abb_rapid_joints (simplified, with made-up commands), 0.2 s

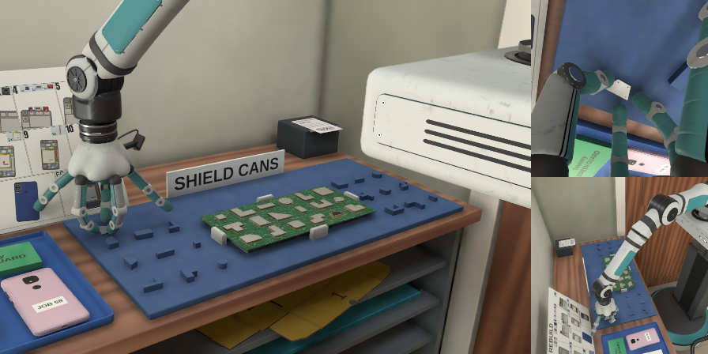R joints -15 76 58 0 45 -129, 705 178 32, 0 0 -100, -81 59 0, 30, tips 0 -23 146, 108 -35 134, 14 19 146, -14 19 146, -113 -36 129. Torso joints 888. Base. Camera -129 623 474, 66 -66 -36, -69 -72 5
MoveAbsJ [-15.4,76.2,58.4,0.0,45.4,-128.8], v10, fine, tool0;
g_MoveTo 30.5;
Set_thumb [0.0,-23.1,146.4];
Set_index [107.8,-35.4,133.6];
Set_middle [14.1,18.6,146.4];
Set_ring [-13.7,18.8,146.4];
Set_little [-112.5,-36.4,129.0];
Set_torso [887.9];
Set_base [0.0,0.0,0.0];

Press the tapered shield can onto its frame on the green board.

MoveAbsJ [-15.3,76.5,58.3,0.1,45.2,-128.7], v20, fine, tool0;
g_MoveTo 31.0;
Set_thumb [0.0,-22.9,146.3];
Set_index [112.0,-35.9,129.6];
Set_middle [14.4,19.4,146.1];
Set_ring [-13.3,18.7,146.6];
Set_little [-111.9,-36.8,129.5];
Set_base [0.2,-0.2,0.0];
